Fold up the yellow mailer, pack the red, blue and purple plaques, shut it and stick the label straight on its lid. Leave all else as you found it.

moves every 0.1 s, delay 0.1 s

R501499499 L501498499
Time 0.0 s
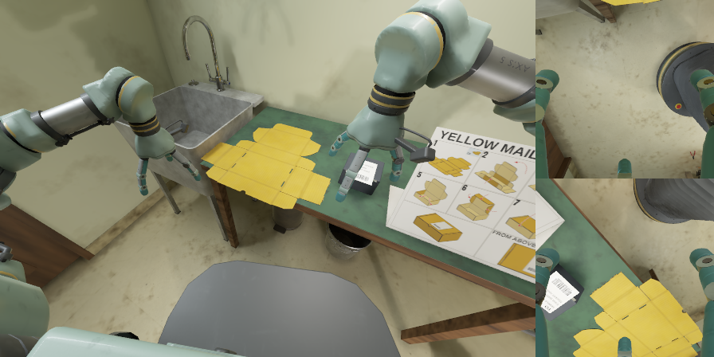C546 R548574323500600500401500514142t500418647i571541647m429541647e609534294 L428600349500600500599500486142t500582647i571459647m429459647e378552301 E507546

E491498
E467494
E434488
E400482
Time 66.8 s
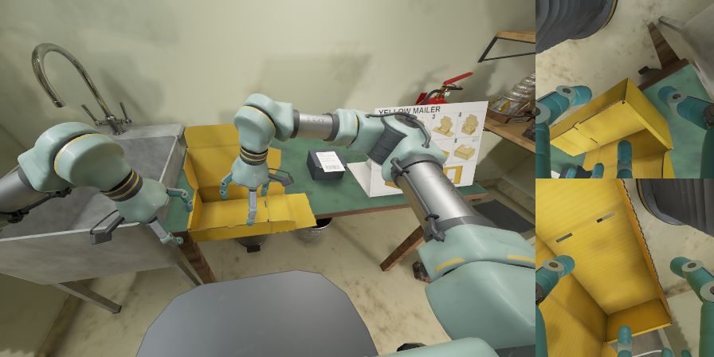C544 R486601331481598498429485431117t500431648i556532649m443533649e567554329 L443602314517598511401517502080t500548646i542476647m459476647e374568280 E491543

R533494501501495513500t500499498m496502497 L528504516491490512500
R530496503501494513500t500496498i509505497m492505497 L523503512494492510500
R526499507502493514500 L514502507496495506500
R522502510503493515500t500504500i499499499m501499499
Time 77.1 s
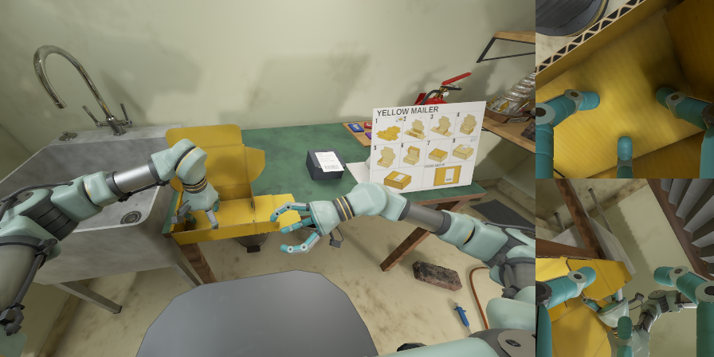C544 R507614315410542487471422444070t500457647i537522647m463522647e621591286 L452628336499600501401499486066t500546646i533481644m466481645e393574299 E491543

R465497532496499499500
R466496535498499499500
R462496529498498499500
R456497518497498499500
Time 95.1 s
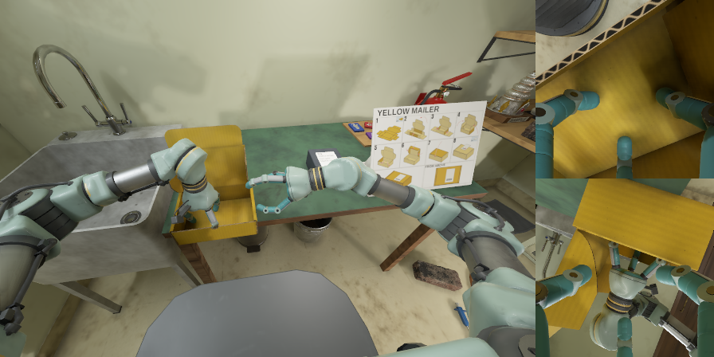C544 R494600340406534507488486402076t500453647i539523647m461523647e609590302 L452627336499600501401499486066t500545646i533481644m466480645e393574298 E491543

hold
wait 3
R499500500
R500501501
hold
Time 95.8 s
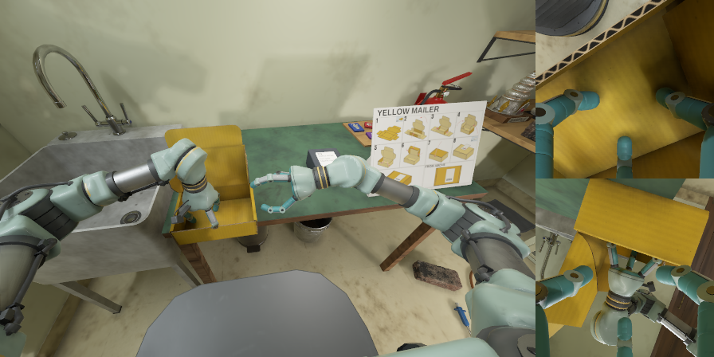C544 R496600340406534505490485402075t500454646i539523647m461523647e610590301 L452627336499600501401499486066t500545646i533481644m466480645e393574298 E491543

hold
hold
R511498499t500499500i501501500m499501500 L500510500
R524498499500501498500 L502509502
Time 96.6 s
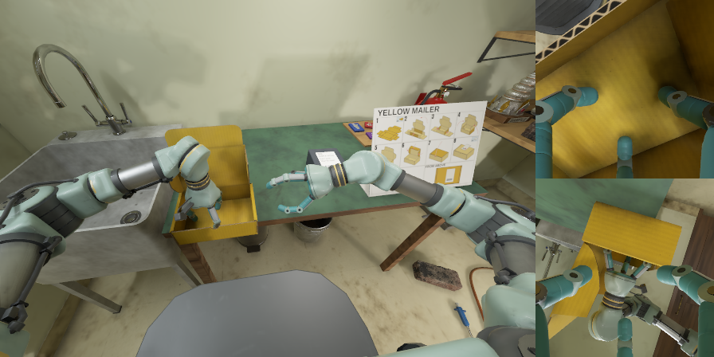C544 R510600339410544505487485402077t500453646i540523647m460523647e617585296 L454627338499600500401500486071t500548647i538482645m466480645e395574300 E491543

R558498493494503460500 L529506524m494496501
R557498493494504458500 L531506525i501496501
R554497491495505458500 L531506525
R551496490495506458500 L532506525
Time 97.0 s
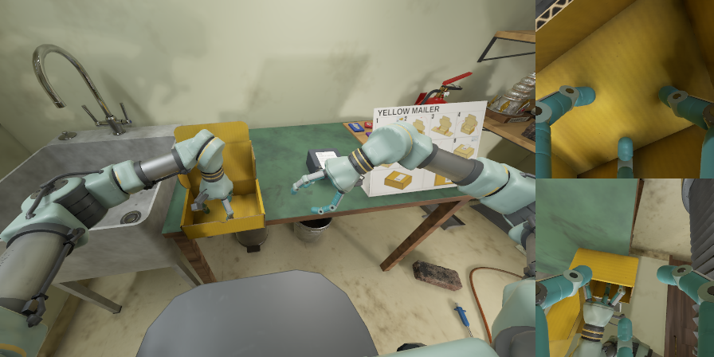C544 R529601336437578503477486404077t500453646i540524647m460523647e623569295 L463627346500600500401500486073t500549647i539480645m464480646e404573305 E491543

R549496489496506457500 L533506523500499500500
R546496488496506458500 L534506521
R539496489497505463500 L536506518
R531497491498504471500 L537506515
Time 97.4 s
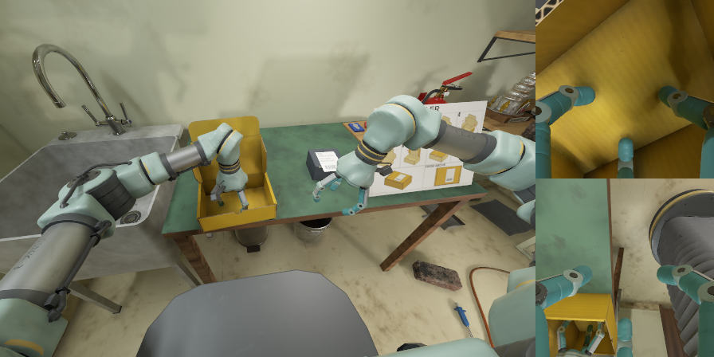C544 R547601332479598502466494406077t500453646i540524647m460523647e621557299 L474627353500600500401500485074t500549647i539480645m463480646e417572310 E491543

R518498495499502481500 L538506514
R509498497 L539506514
R503499499 L539506514
L538506513
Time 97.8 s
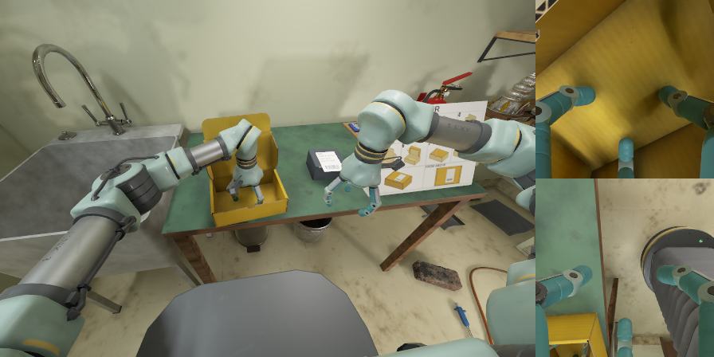C544 R554600331500600501463501407077t500453646i540524647m460523647e618550302 L486627358500600500401500485074t500549647i539480645m463480646e430571313 E491543

L533506511
R499499500 L526505508
L517500505
L510493502
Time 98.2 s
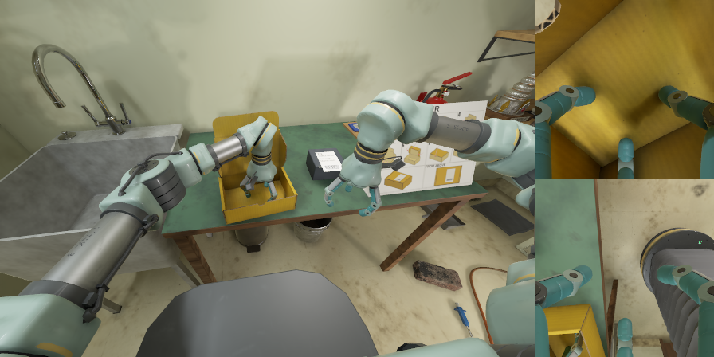C544 R554600331500600501463501407077t500453646i540524647m460523647e617550303 L496627362500600500401500485074t500549647i539480645m462480646e443570315 E491543

L506479500
L504463498t500501500i503497501m497497501
L503445492
L501437484i501499500
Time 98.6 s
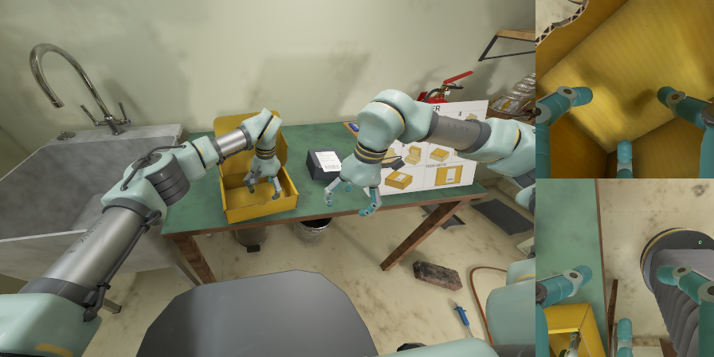C544 R553600330500600501463500407077t500453646i540524647m460523647e617550302 L498620362500600500401500485079t500547647i541476647m459476647e446566314 E491543

L497438471
L492447457
L481463444500501500500e458490497
L470477436500503500500
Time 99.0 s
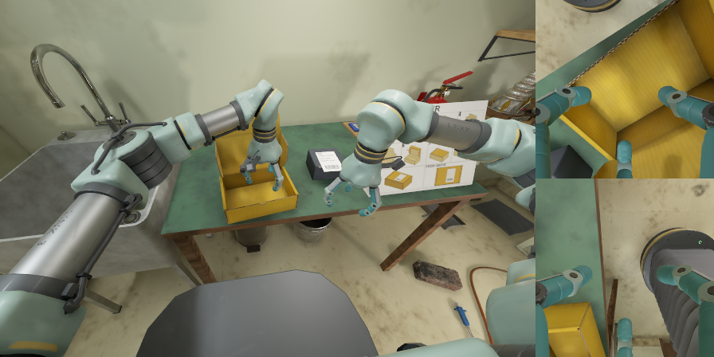C544 R553600330500600501463501407077t500453646i540524647m460523647e617550302 L497602353500600501401500485080t500548647i541476646m459476647e440554315 E491543

L455489439499508500500
L443496445499514500500
L433500452499519500500
L428502457499522500500
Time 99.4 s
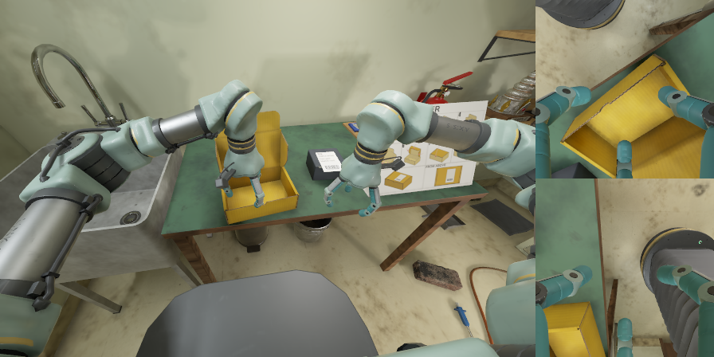C544 R554601330500600501463501407077t500453646i540524647m460523647e617550302 L483598334500600501400500495080t500548647i541476646m459476647e421555312 E491543

L426503459499524500500
L426504460499525500500
L426504460499525500500
L428503461499524501500
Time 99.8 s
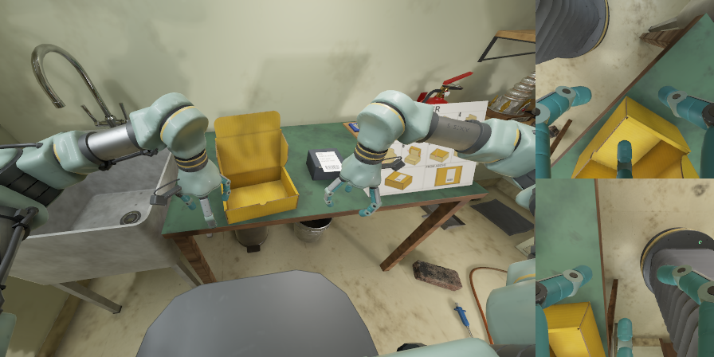C544 R554601330500600501463501407077t500453646i540524647m460523647e618550302 L459599322501600501402500522080t500548647i541476646m459476647e397555302 E491543

L438502466499520501500
L452501474499516501500
L471500484500510500500
L486500492500505500500
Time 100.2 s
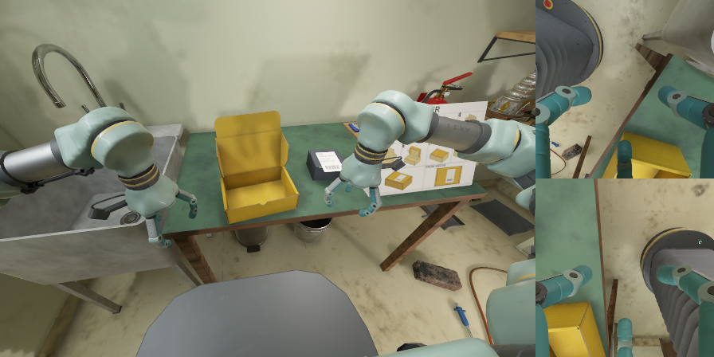C544 R554601330500600501463501407077t500453646i540524647m460523647e618550302 L440600312500600500410500543080t500548647i541476646m459476647e378554286 E491543

hold
hold
hold
hold
hold
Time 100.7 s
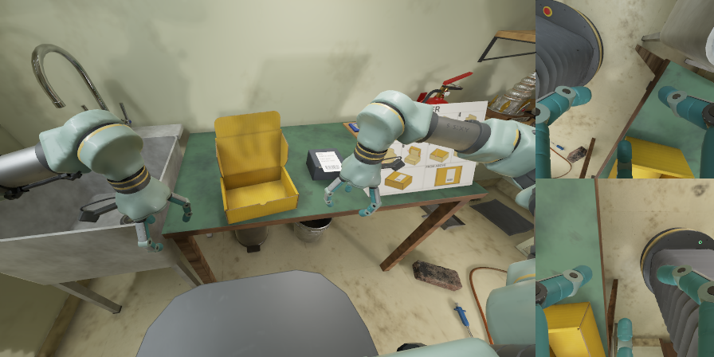C544 R554601330500600501463501407077t500453646i540524647m460523647e618550302 L438600311500600500411500545080t500548647i541476646m459476647e374554283 E491543

hold
R500498498
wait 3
R500498498 L500498499
R500496498 L500496499
R500490498e499491501 L500490499e501494501
R500483499e499483501 L500483499e501487501
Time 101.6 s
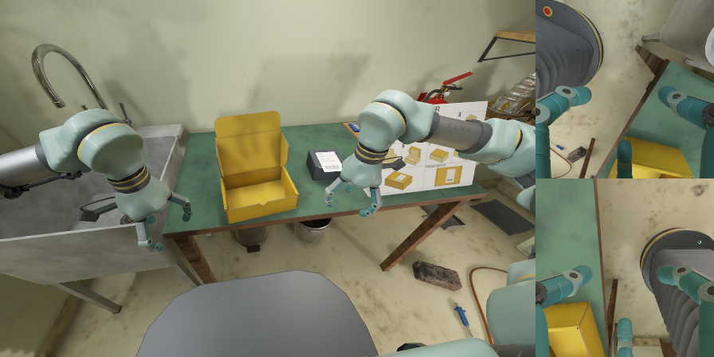C544 R554600330500600501463501407077t500453646i540524647m460523647e618550302 L438600311500600500411500545080t500548647i541476646m459476647e374554283 E491543

R500476499e499475501 L500476499e501478501
R500471499e499471501 L500471499e501472501
R500465499e498468502 L500465499e501468501
R500463499e498467502 L500463499e501466501
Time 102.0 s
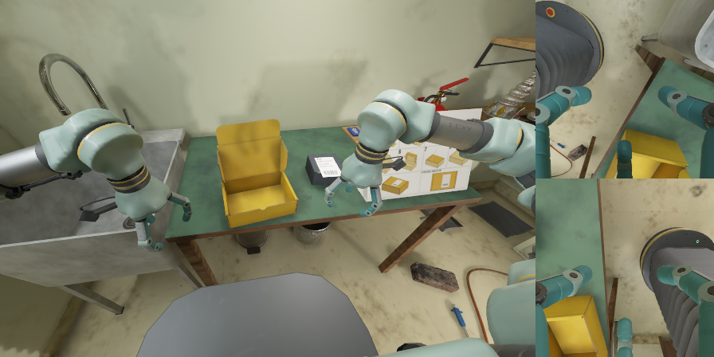C544 R554600330500600501463501407077t500453646i540524647m460523647e618551302 L438600311500600500411500545080t500548647i541476646m459476647e375555283 E491543

R499465499e498469502 L500465499e501468501
R499468499e498471502 L500468499e501470501
R499470499e498472502 L500471498e501472501
R500470499e499472501 L500471498e501472501
